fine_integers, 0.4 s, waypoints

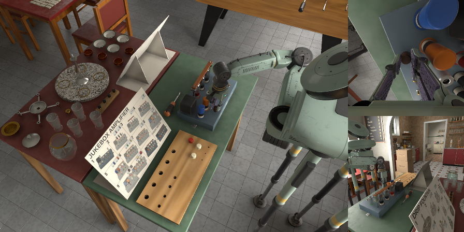R 548 -120 75, 0 0 -100, 96 -30 0, 21. Base. Camera 303 780 1189, 29 -53 -79, -89 -46 -2
54783,-12037,7467,25270,18634,9,2061,0,0,0

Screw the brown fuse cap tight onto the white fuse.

54773,-12036,7661,27068,15912,5,1071,9,4,1
